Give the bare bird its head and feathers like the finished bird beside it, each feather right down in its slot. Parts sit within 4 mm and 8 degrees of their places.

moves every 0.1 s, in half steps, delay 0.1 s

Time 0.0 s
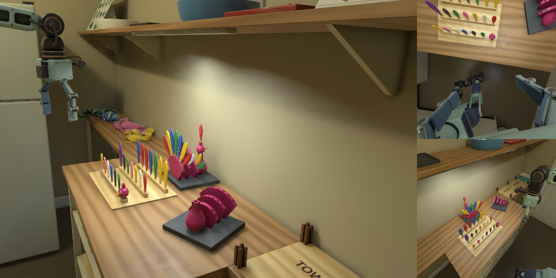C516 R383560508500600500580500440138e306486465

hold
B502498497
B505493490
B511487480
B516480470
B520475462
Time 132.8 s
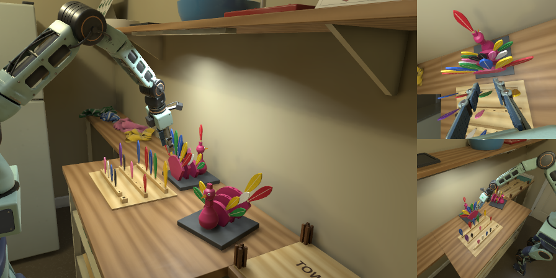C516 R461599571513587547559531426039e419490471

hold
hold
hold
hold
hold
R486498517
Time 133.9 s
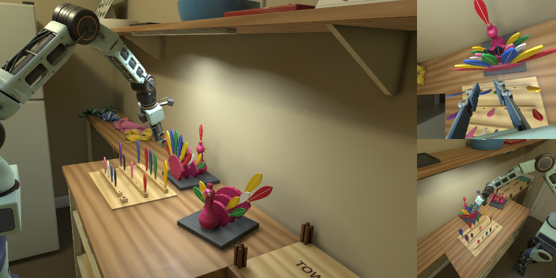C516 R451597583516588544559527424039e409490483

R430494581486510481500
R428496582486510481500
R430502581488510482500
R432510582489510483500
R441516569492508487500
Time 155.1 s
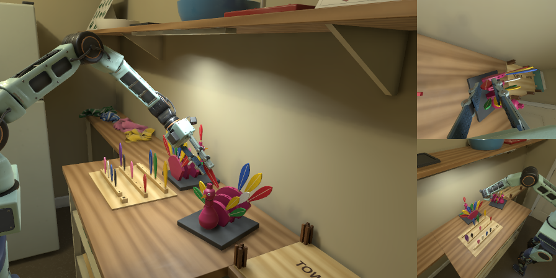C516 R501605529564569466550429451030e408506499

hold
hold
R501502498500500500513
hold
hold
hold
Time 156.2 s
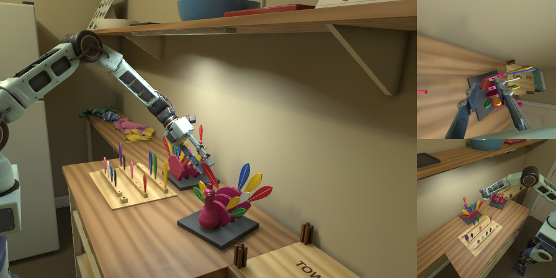C516 R499603530564569466550429451044e407505499

R450460539503502502500
R441468543512504508500
R443480537523506513500
R449492527530508517500
R454498523531510518500
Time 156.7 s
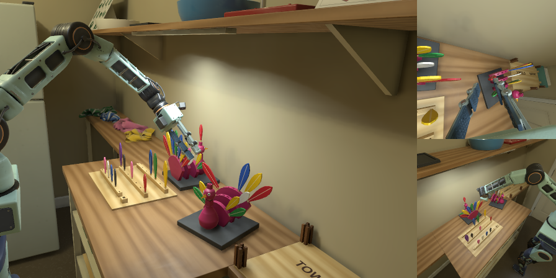C516 R485595541558577473553439441039e401496495

R461502520531510518500
R464504519533508519500e512466456
R460504517533508519500
R461506515531508518500
R459510519533508519500
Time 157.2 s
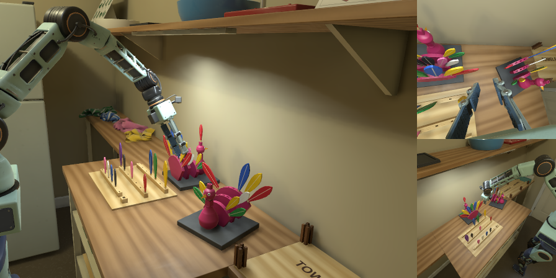C516 R474595546543590495555469422039e403488485

R459512519533508519500
R459512519528508519500
R462514518522506514500
R467514517515504510500
R475514512
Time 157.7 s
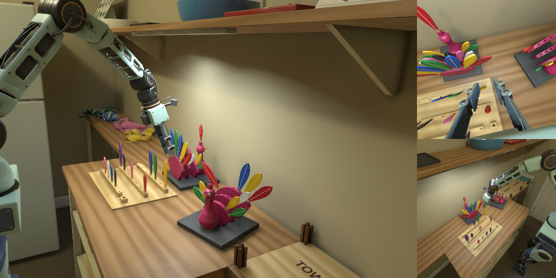C516 R465598551531594515552496415039e404484479

R485512509502500501500
R491510506
R496506502
hold
hold
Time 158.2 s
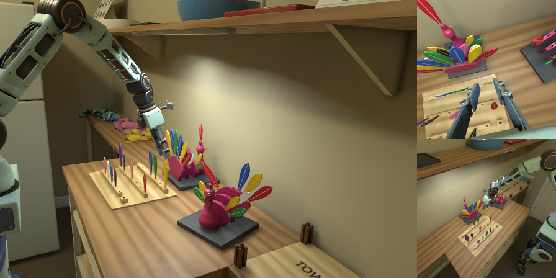C516 R461601553530594517551500414039e403484480

hold
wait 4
R500522500
R502544501
R502556501499500502500
R500554500
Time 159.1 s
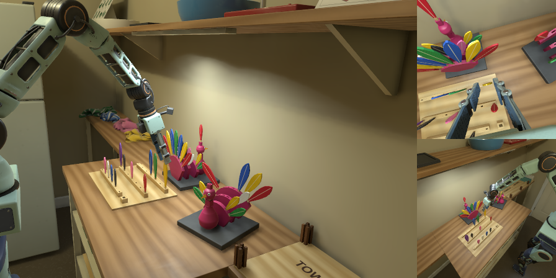C516 R461607553529594517551500414039e404486482

R500538500
R498524499
hold
R500504500
R500500500
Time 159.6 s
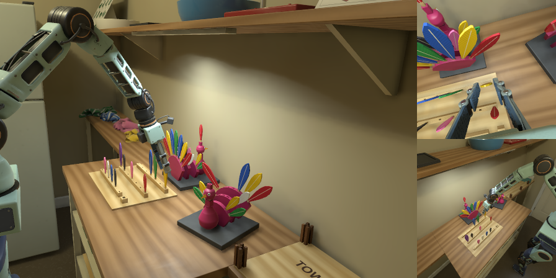C516 R461615553529594517551500414039e406490486

R500500500500500500461
hold
hold
hold
hold
hold
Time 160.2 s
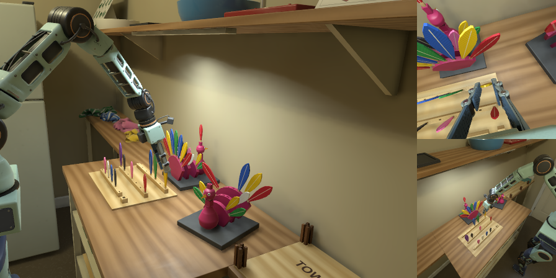C516 R461615553529594517551500414030e406490486

R500496500
R500488500
R500476500
R500464500
R512454489
R534450467498498499500
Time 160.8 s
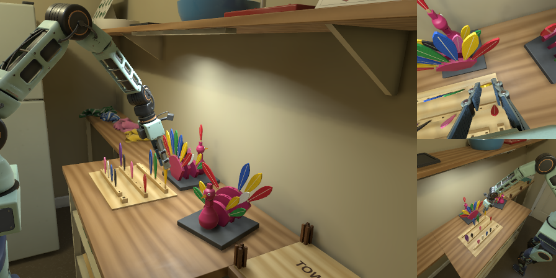C516 R461610553529594517551500414030e405488483

R554448450493494493500
R563452441484490487500
R565458440479486481500
R561464444476484477500
R557468446475484476500
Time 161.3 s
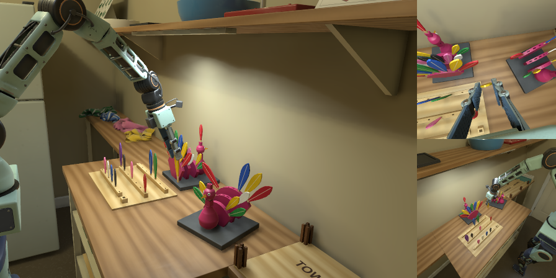C516 R476596539538592509558484420030e404482475

R556472448476484477500
R566474443476484477500
R575476439479484481500e507498490
R574484453482488484500e516506494
R565496481489492488500
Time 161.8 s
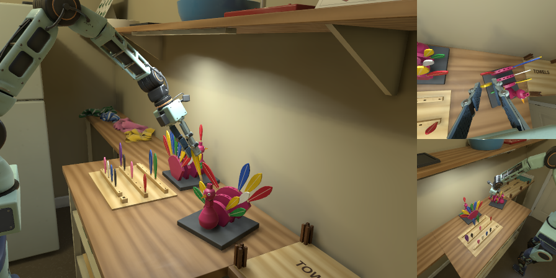C516 R493589523554584497563457436030e404481473

R550506504493496493500
R533508512
R521506509
R510502507
R504500505
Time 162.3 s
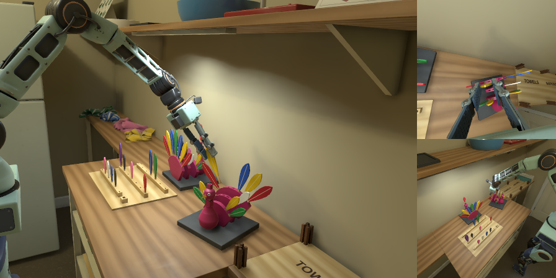C516 R504590523558582495563451439030e409486477

hold
hold
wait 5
R501502498
R504504498
R505506496499502502500
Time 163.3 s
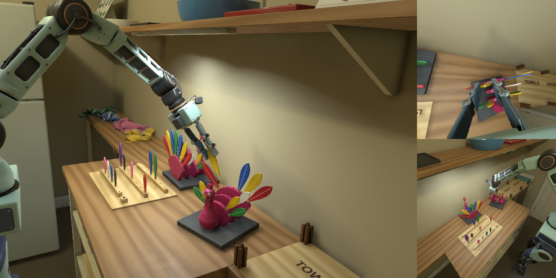C516 R504590524558582495563452439030e409486477

R505506496
R504508498
R504510498
R504510498
R504508498
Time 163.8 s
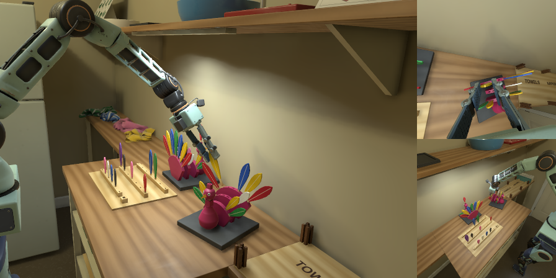C516 R505592523557582494563452439030e410487477

R503508495
R503508495
R504508498
R504508498
R504510498
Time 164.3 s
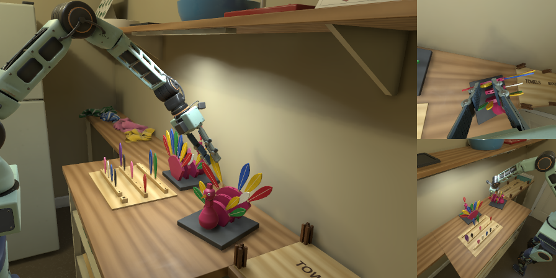C516 R506595522557582494563452439030e411488478

R502510497
R502508497
R504508498
R504508498
R504510498
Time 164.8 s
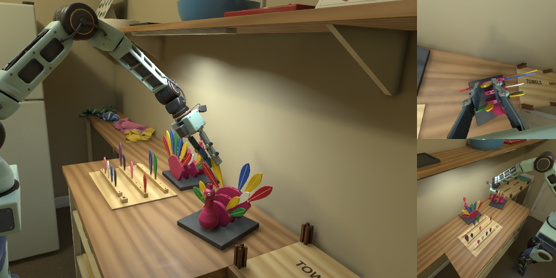C516 R507597521557582494563452439030e412489478

R502506497
R501504498
hold
hold
R500500500
hold
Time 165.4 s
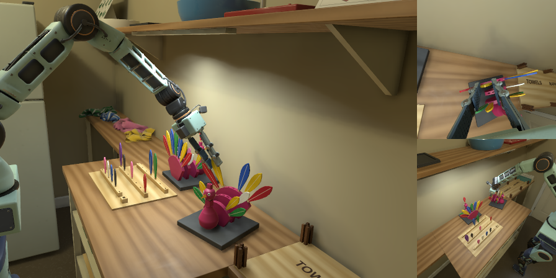C516 R507598521557582494563452439030e413490479

hold
hold
R500502500500500500510
R500502500500500500506
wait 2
R500496500
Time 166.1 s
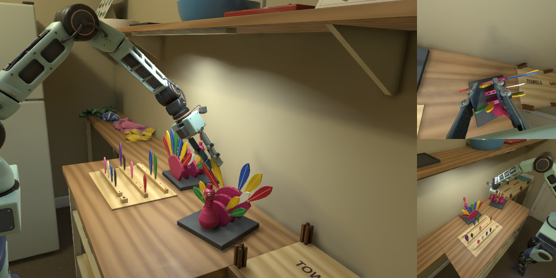C516 R507598521557582494563452439036e413490479

R496490502
R493480507
R487468513
R475462524500500500503
R454468541502500501500
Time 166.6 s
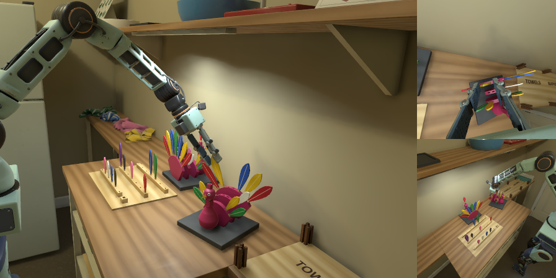C516 R506594522557582494563452439036e411488478

R437478559503502502500
R429494568507506507500
R425506575510508511500
R423512574513510513500
R423512574516510513500
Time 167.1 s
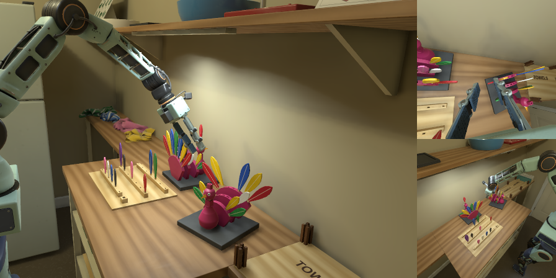C516 R487590541552585497563460433040e404487483

R423512574517512514500
R423512574518512516500
R422514576518512516500
R422514576518512516500
R422514576516510515500
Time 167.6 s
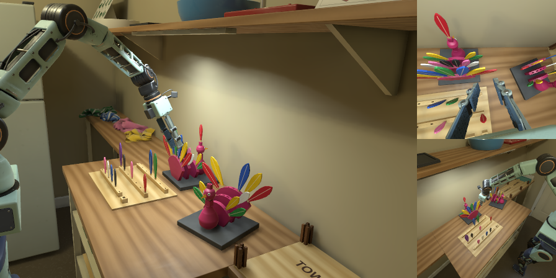C516 R467593561540591506558480421040e401490488

R423514574517510514500
R424516572516510513500
R429518568514508512500
R442520555509506508500e495520523
R457518541507504504500
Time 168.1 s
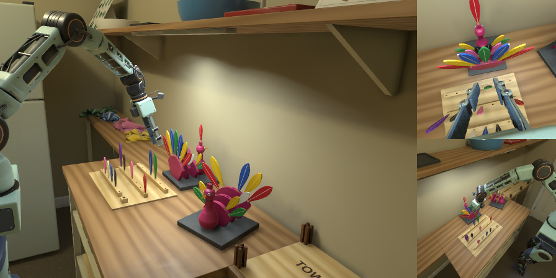C516 R448597579531594515553496415040e398493495

R474514526
R485510516
R493508507
R495506504
hold
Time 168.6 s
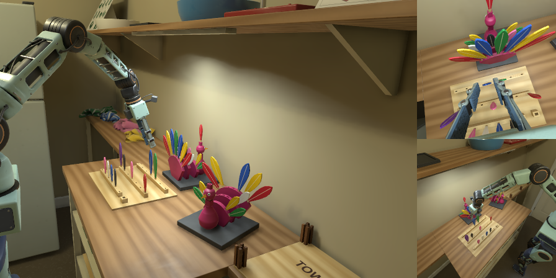C516 R441601586530594517551500414040e396497499

hold
hold
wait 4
R500522500
R501546503501500503500
R501558503
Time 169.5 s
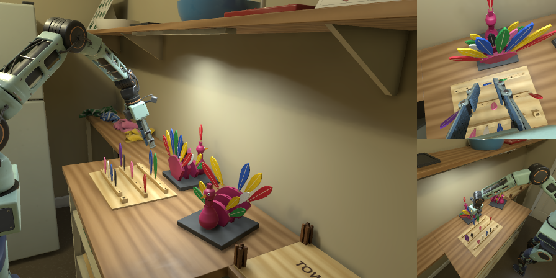C516 R441604586529594517551500414040e397499500

R500554500
R498540499
R500524500
R500510500
R500504500
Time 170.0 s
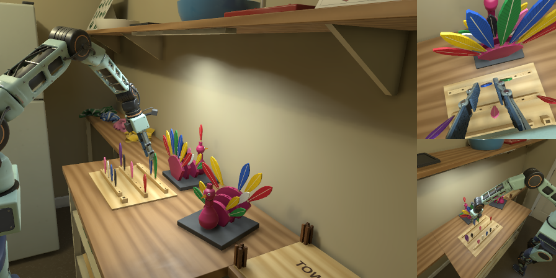C516 R441615587529594518551500414040e398503503

hold
R501500498500500500461
hold
hold
hold
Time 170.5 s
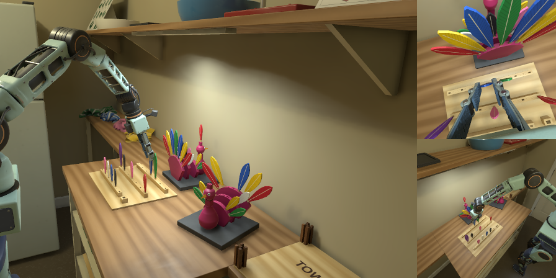C516 R441615587529594518551500414031e398503503

hold
hold
R499498502
R500492500
R500482500
R500470500
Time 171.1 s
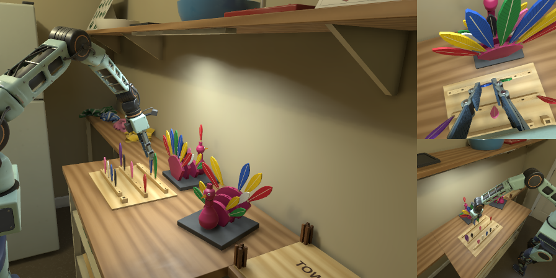C516 R441614587529594517551500414030e398503503

R506458499
R529448495
R554444487498498499500
R573454469497496498500
R579470452497494498500
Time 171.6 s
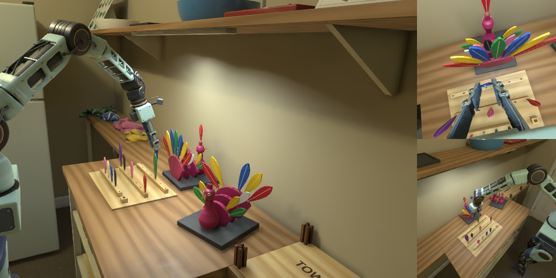C516 R449601585529594517552500415030e400499498

R575482432496494495500
R564488417496494495500
R558486411494492494500
R558484411493490493500
R558482411493490493500
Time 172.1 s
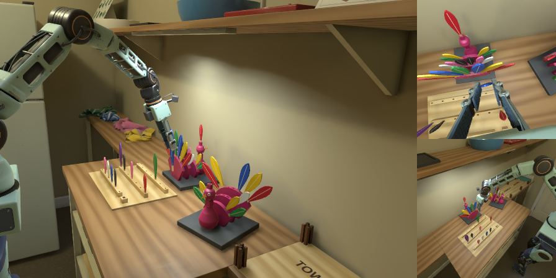C516 R467597564532593516558494419030e406491487

R557482413493492493500
R558480411492492495500e516476446
R560478412492490495500
R561478413493490493500
R560478415493490493500
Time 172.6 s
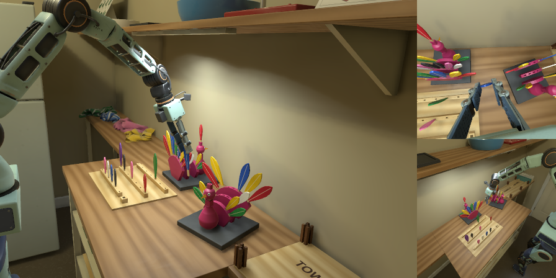C516 R483591539537592513564485425030e409483472

R561480418494492494500
R565480418494492494500
R571480424494492494500
R574482434495494497500
R573488457497496498500
